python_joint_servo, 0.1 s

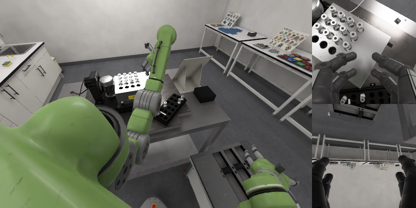R joints -21 -24 40 124 115 111 77, 500 -169 1177, 79 -23 -57, 28 96 0, 126, tips 18 -74 147, 18 74 147, -18 74 147, -18 -74 147. L joints 24 37 59 35 88 150 -104, 561 534 1289, 1 50 -87, 100 -3 0, 28, tips 18 22 147, 18 -22 146, -18 -22 147, -18 22 146. Torso joints 832. Base. Head 42 46. Camera 93 55 1680, 52 46 -72, 67 -74 0
right.servo_j([-0.363, -0.426, 0.698, 2.166, 2.005, 1.929, 1.347])
right.gripper.move(0.126)
right.move_thumb(0.018, -0.074, 0.147)
right.move_index(0.018, 0.074, 0.147)
right.move_middle(-0.018, 0.074, 0.147)
right.move_ring(-0.018, -0.074, 0.147)
left.servo_j([0.415, 0.644, 1.029, 0.606, 1.542, 2.621, -1.807])
left.gripper.move(0.028)
left.move_thumb(0.018, 0.022, 0.147)
left.move_index(0.018, -0.022, 0.146)
left.move_middle(-0.018, -0.022, 0.147)
left.move_ring(-0.018, 0.022, 0.146)
torso.move(0.832)
base.move(0.000, 0.000, 0.000)
head.move(0.732, 0.803)

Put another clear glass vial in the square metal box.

right.servo_j([-0.366, -0.427, 0.699, 2.166, 2.003, 1.930, 1.347])
left.servo_j([0.320, 0.618, 1.001, 0.663, 1.615, 2.568, -1.812])
left.move_index(0.018, -0.022, 0.147)
left.move_ring(-0.018, 0.022, 0.147)
